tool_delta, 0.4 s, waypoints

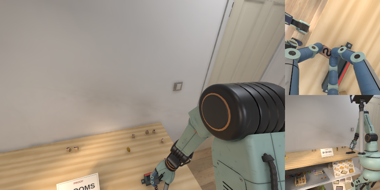R 68 657 264, -42 90 -13, -26 2 97, 15, tips 0 -30 147, 7 2 145, -8 7 146. Base. Camera 1566, 0 46 89, 100 0 0

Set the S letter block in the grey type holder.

R501500500500500500485t500510497i495497497m505493496 B500488500
